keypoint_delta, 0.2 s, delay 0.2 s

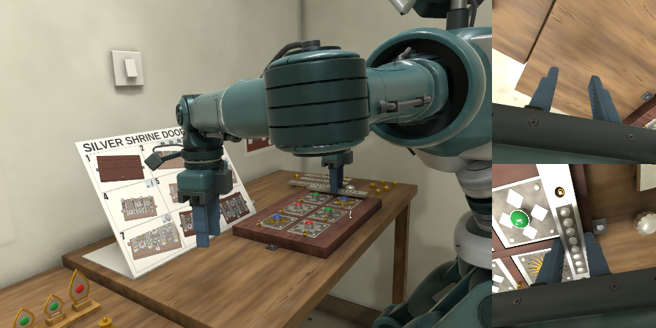R 259 308 1055, 0 100 1, 60 -1 80, 27. L -77 246 591, 0 100 0, 29 0 96, 40. Base. Camera 359, -1 21 98, 100 5 0

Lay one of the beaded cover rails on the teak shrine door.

R500510499517499523484500479 L500500500 B500500500
